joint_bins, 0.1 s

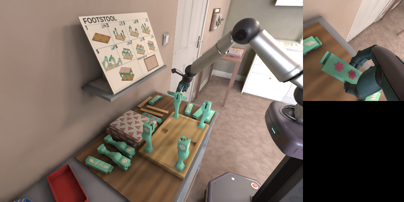R joints 16 58 -13 80 -14 21 78, 620 -278 94, 20 24 -95, 15 -96 -22, 33, tips 15 21 124, 24 70 125, 6 70 125, -10 42 56, -22 42 51. Torso joints 742. Base. Camera 467 678 659, 29 -78 -55, -93 -36 1

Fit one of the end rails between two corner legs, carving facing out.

146 122 147 137 125 116 111 49 128 128 128 128 128 128 128 128 128 128 128 128 128 128 128 128 128 128 128
